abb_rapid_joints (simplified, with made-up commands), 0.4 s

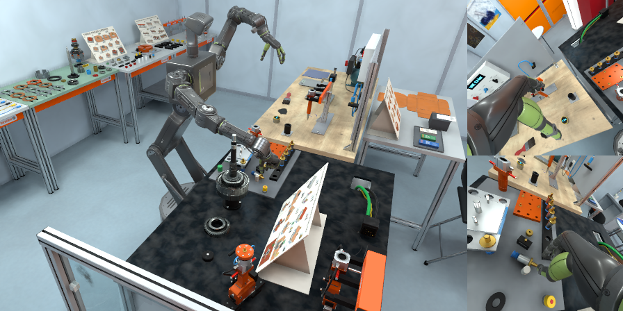R joints 79 37 -91 30 130 -80 -79, 582 -334 926, -16 5 -99, 37 93 -1, 8, tips 15 30 124, 15 64 125, 6 43 74, -10 40 66, -22 39 59. L joints -8 136 41 115 114 -66 52, 408 214 1281, 0 0 -100, -100 0 0, 96, tips 15 12 123, 21 -106 124, 4 -106 125, -13 -107 122, -28 -104 102. Torso joints 467. Base. Camera 938 -1598 1834, -32 78 -54, 92 40 3
T_ROB_R: MoveAbsJ [79.2,36.6,-90.8,30.0,130.1,-79.6,-79.4], v10, fine, tool0;
T_ROB_R: g_MoveTo 8.4;
T_ROB_R: Set_thumb [15.2,30.2,124.1];
T_ROB_R: Set_index [15.2,63.8,125.3];
T_ROB_R: Set_middle [6.3,43.5,74.3];
T_ROB_R: Set_ring [-9.9,40.5,66.0];
T_ROB_R: Set_little [-21.6,39.0,59.4];
T_ROB_L: MoveAbsJ [-8.3,135.6,41.1,114.8,113.6,-66.2,52.0], v10, fine, tool0;
T_ROB_L: g_MoveTo 96.0;
T_ROB_L: Set_thumb [15.0,12.0,123.1];
T_ROB_L: Set_index [21.1,-105.7,124.2];
T_ROB_L: Set_middle [4.0,-106.2,125.3];
T_ROB_L: Set_ring [-12.6,-106.9,121.5];
T_ROB_L: Set_little [-28.1,-104.4,102.2];
Set_torso [467.1];
Set_base [0.0,0.0,0.0];

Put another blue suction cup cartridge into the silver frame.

T_ROB_R: MoveAbsJ [75.6,32.2,-89.1,21.1,130.1,-80.3,-84.8], v100, fine, tool0;
T_ROB_R: g_MoveTo 8.8;
T_ROB_R: Set_thumb [15.2,30.4,124.1];
T_ROB_R: Set_index [15.6,64.2,125.3];
T_ROB_R: Set_middle [6.3,43.4,74.3];
T_ROB_R: Set_ring [-10.0,40.5,66.2];
T_ROB_R: Set_little [-21.0,38.9,59.0];
